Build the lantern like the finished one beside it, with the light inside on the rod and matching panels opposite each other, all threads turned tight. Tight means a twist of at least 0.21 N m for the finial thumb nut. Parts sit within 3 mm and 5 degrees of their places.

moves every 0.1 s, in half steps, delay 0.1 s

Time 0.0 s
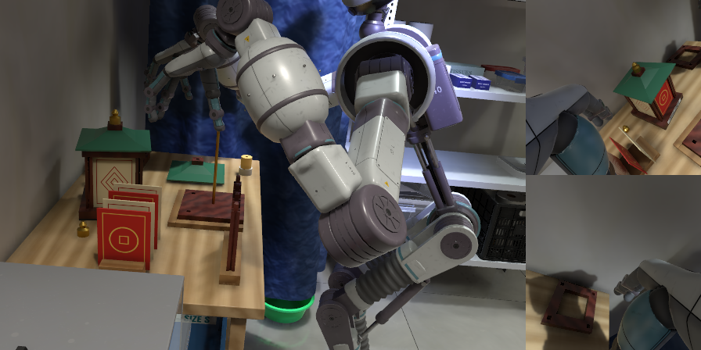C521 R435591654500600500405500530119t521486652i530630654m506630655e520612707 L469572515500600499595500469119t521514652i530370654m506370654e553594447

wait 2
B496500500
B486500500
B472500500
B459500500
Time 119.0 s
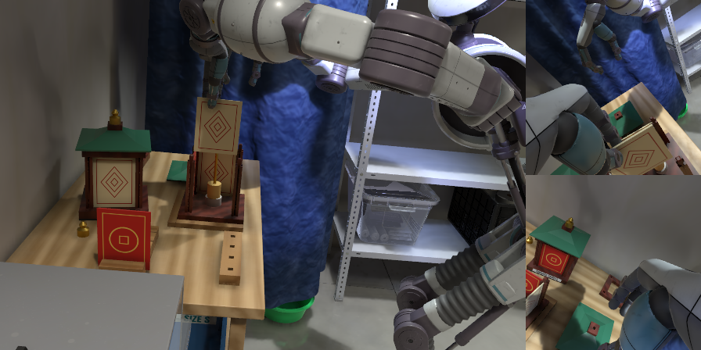C521 R491570628501600501400501498055t521520653i530596655m506596655e572573712 L478570555500600503501503400000t521453653i529434654m506434654e556521452

L500504500
L500508498
L500512498
L500514500
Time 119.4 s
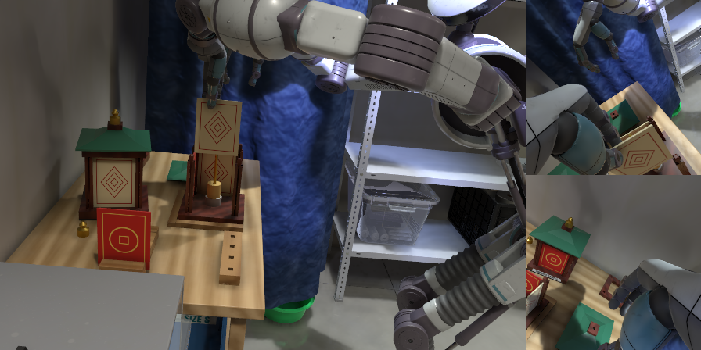C521 R491570628501600501400501498055t521520653i530596655m506596655e572573712 L478572555501600502500502400000t521453653i529434654m506434654e555521453

L500512502
L500512502
L500512500
L500512500
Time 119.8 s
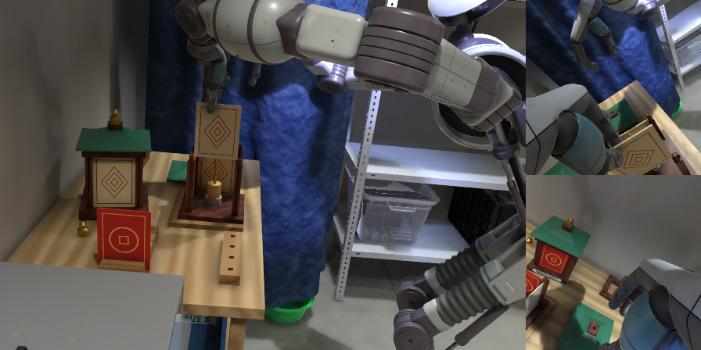C521 R491570628501600501400501498055t521520653i530596655m506596655e572573712 L478575556501600502500502400000t521453653i529434654m506434654e555522453

L500510500
L500512500
L500512500t500490497
L500512500
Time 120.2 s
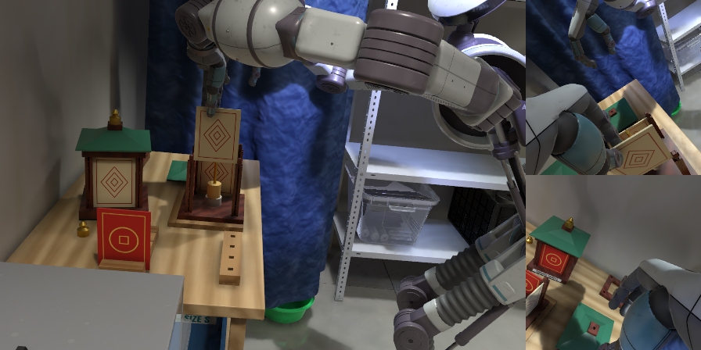C521 R491570628501600501400501498055t521520653i530596655m506596655e572573712 L478577556501600502500502400000t521453653i529434654m506434654e555522452

L502510500
L502512500
L500510500
hold
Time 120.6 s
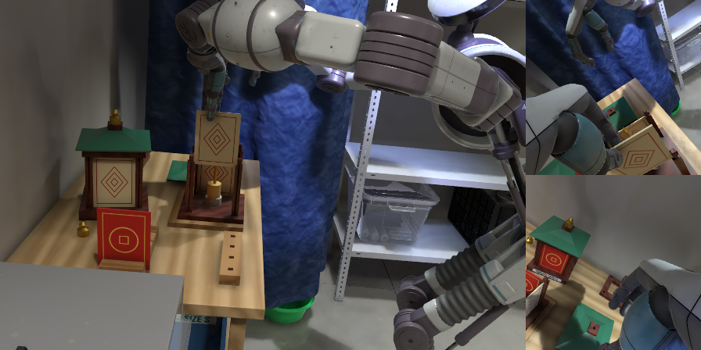C521 R491570628501600501400501498055t521520653i530596655m506596655e572573712 L478579556501600502500502400000t521453653i529434654m506433654e555523452

hold
hold
hold
L500522500
L500546500
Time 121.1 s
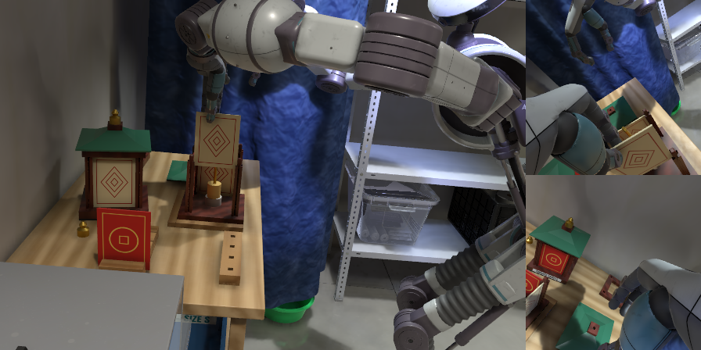C521 R491570628501600501400501498055t521520653i530596655m506596655e572573712 L478581556501600502500502400000t521453653i529434654m506433654e555523452

L500570498500498500500
L500578498
L502586498
L500586500
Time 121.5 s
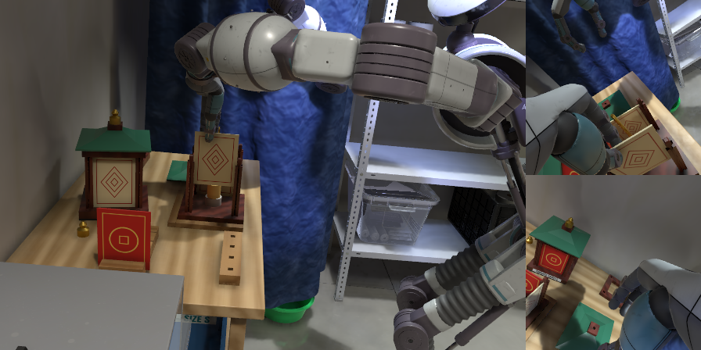C521 R491570628501600501400501498055t521520653i530596655m506596655e572573712 L478596556501600502501502400000t521453653i529434654m506433654e554528452

L500578500
L500566500
L502546500
L502530500t500493498i500505499
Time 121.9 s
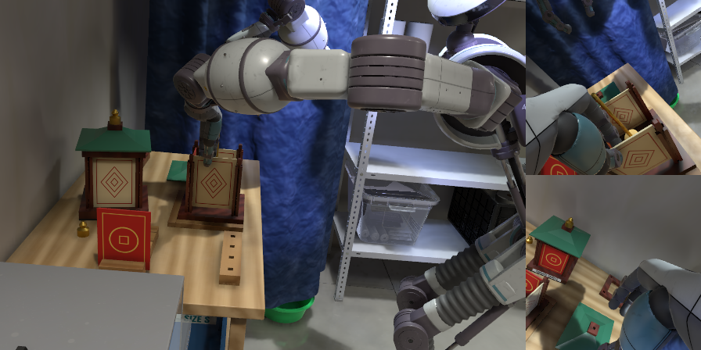C521 R491570628501600501400501498055t521520653i530596655m506596655e572573712 L478610556501600502501502400000t521453653i529434654m506433654e552531453

L500512500t500498499i500502499m500501499
Lt500501500i500500499m500499500
Li500499500
Li500499500m500499500
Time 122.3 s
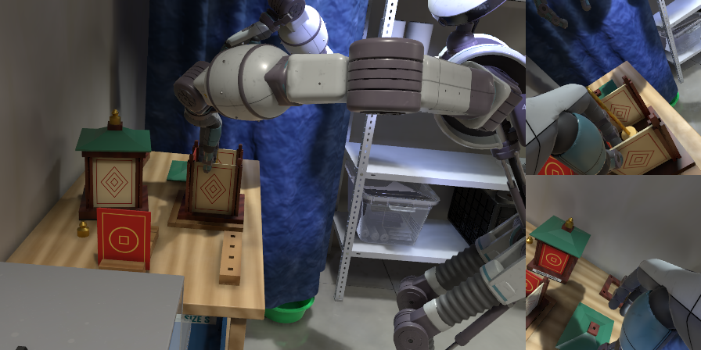C521 R491570628501600501400501498055t521520653i530596655m506596655e572573712 L478612556501600502501502400001t521454653i529433654m506432654e552532453

Lt500501500i500499500m500499500
Lt500503500i500497500m500497500
Lt500506500i500493500m500494500
Lm500494500
Lt501502500
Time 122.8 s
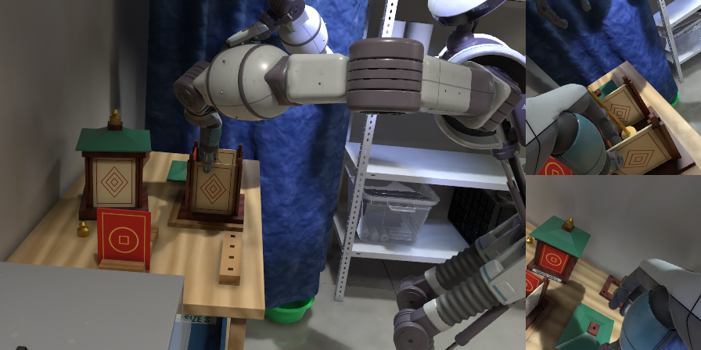C521 R491570628501600501400501498055t521520653i530596655m506596655e572573712 L478612556501600502501502400010t521458653i529428654m505428654e552532453

hold
hold
L500496500
L500476500
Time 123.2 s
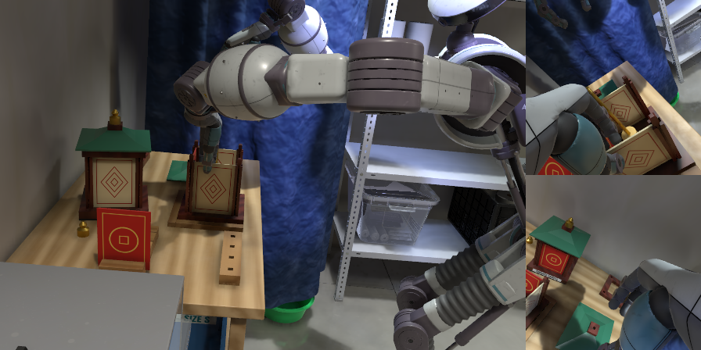C521 R491570628501600501400501498055t521520653i530596655m506596655e572573712 L478611556501600502501502400014t521459653i529425654m505425654e552532453

L500450500
L500420500
L500400500498500500500
L495392493
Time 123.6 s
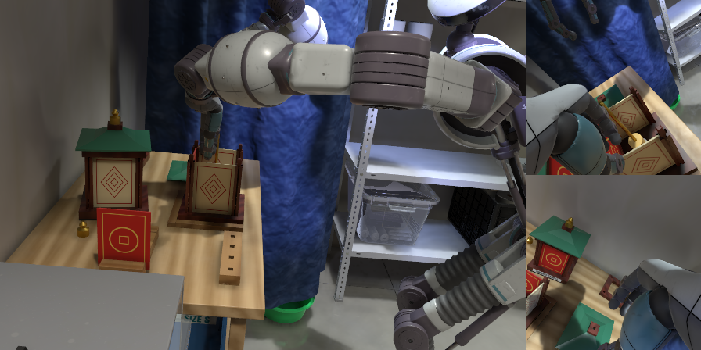C521 R491570628501600501400501498055t521520653i530596655m506596655e572573712 L478597555501600502501502400014t521459653i529425654m505425654e554527452

L488398480t500502500i500498500m500498500
L471428452e509492494
L456462427e508508490
L447502410
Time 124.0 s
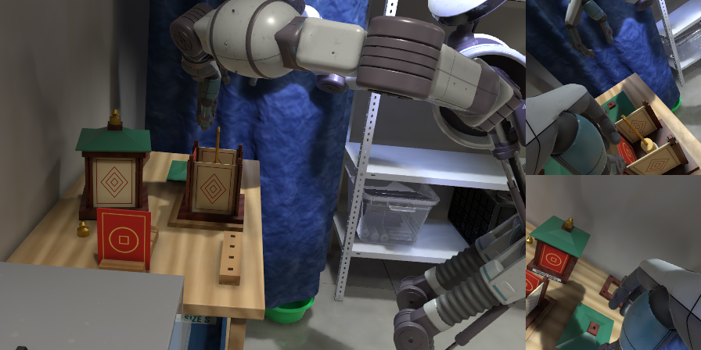C521 R491570628501600501400501498055t521520653i530596655m506596655e572573712 L473581547501600502501502400017t521461653i529423654m505423654e556525451

L445524406
L445536408498500500500
L445538410
L447538410496500501500
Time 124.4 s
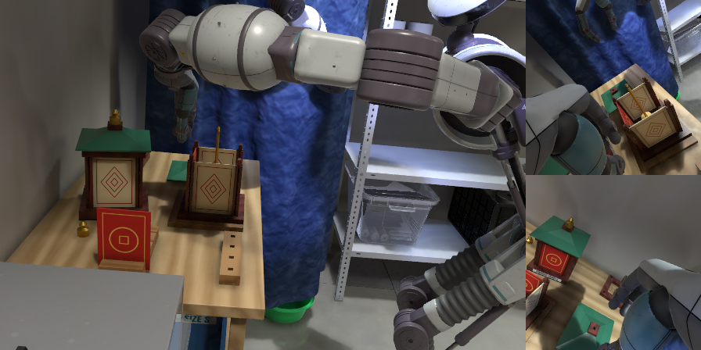C521 R491570628501600501400501498055t521520653i530596655m506596655e572573712 L462587528501600502501502400017t521461653i529423654m505423654e556529450

L447540410
L447538410
L447538410
L447538410
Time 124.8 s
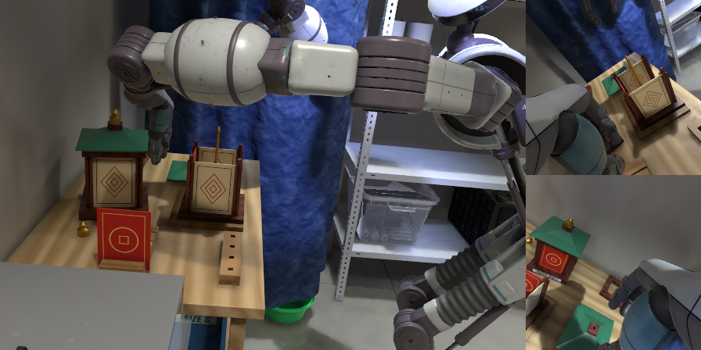C521 R491570628501600501400501498055t521520653i530596655m506596655e572573712 L451595509501600501501501400017t521461653i529423654m505423654e552532452

L445538410
L448540414496500501500
L454540423
L465538443
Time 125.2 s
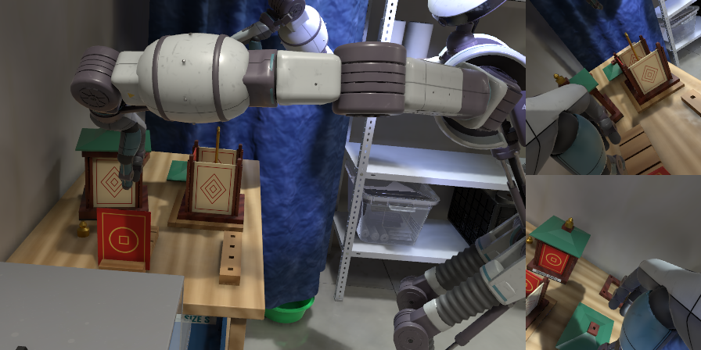C521 R491570628501600501400501498055t521520653i530596655m506596655e572573712 L441603492501600501501501400017t521461653i529423654m505423654e545536459

L478530465
L489518486
hold
hold
